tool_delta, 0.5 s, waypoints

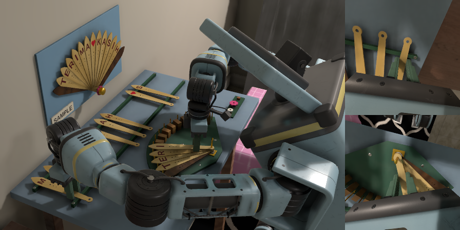R 101 859 1079, 0 100 0, 1 0 -100, 18. L -256 876 877, 1 100 1, -42 1 -91, 19. Base. Camera 1700, 2 57 82, 100 -3 0

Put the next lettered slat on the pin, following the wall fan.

R499498490500500500511 L526459440500500496494 B500500500
